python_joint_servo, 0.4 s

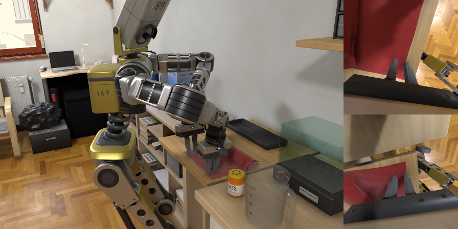R joints 96 59 -124 124 -96 58 -50, 321 -206 18, -7 16 -98, -92 -39 0, 18. L joints 90 4 -115 118 -111 61 53, 262 -53 20, 7 -16 -98, -92 -38 0, 18. Torso joints 391. Base. Camera 175 -1191 568, 1 95 -32, 100 -2 -4
right.servo_j([1.674, 1.036, -2.157, 2.168, -1.675, 1.015, -0.867])
right.gripper.move(0.018)
left.servo_j([1.579, 0.075, -2.013, 2.067, -1.936, 1.070, 0.922])
left.gripper.move(0.018)
torso.move(0.391)
base.move(0.000, 0.000, 0.000)

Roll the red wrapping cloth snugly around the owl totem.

right.servo_j([1.653, 1.026, -2.161, 2.151, -1.689, 0.998, -0.868])
right.gripper.move(0.014)
left.servo_j([1.561, 0.073, -2.028, 2.051, -1.954, 1.061, 0.919])
left.gripper.move(0.013)
